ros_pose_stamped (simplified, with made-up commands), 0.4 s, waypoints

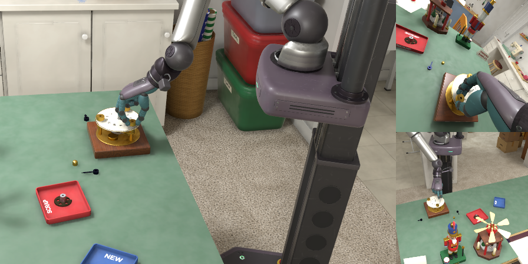R 481 24 99, 0 1 -100, 100 5 0, 13, tips 14 32 125, 24 59 125, 7 62 125, -10 43 56, -22 41 51. Base. Camera 260 1416 977, 2 -84 -54, -99 -9 11
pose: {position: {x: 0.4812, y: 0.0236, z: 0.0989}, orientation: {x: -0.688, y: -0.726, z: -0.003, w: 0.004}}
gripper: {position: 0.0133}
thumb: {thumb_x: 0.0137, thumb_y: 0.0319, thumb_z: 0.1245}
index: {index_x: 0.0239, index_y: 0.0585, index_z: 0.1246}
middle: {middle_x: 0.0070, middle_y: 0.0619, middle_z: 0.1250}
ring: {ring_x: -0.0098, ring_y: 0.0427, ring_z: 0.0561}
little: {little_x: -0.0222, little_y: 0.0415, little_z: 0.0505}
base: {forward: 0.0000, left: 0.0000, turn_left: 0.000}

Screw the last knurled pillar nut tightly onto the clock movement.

pose: {position: {x: 0.4832, y: 0.0238, z: 0.0989}, orientation: {x: -0.957, y: -0.289, z: 0.001, w: -0.004}}
gripper: {position: 0.0002}
thumb: {thumb_x: 0.0168, thumb_y: 0.0550, thumb_z: 0.1165}
index: {index_x: 0.0220, index_y: 0.0525, index_z: 0.1225}
middle: {middle_x: 0.0059, middle_y: 0.0493, middle_z: 0.1193}
ring: {ring_x: -0.0099, ring_y: 0.0420, ring_z: 0.0557}
little: {little_x: -0.0220, little_y: 0.0415, little_z: 0.0504}
base: {forward: -0.0009, left: -0.0001, turn_left: 0.000}
